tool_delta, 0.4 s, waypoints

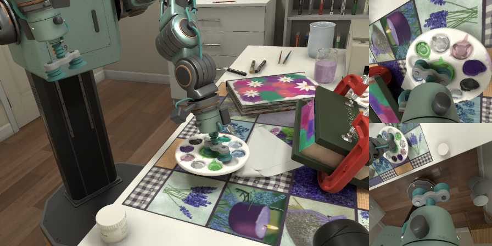R -215 168 515, 13 99 3, -51 9 -86, 40. L 43 404 571, 20 94 -28, -57 35 74, 0. Camera 1206, -4 48 87, 100 8 0

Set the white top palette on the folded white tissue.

R500500500 L413478510499498494500
